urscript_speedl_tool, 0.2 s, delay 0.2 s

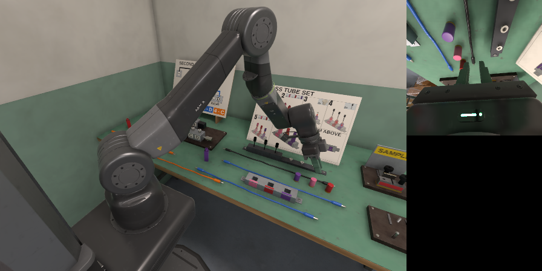R 432 498 526, 39 88 -25, 53 0 85, 22. Base. Camera 562, -1 54 84, 100 2 0

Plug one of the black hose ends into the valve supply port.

speedl(in_tool([-0.052, -0.009, 0.091, -0.01, -0.04, 0.01]), a=5)
rq_move(205)
set_base([0.000, 0.000, 0.00])
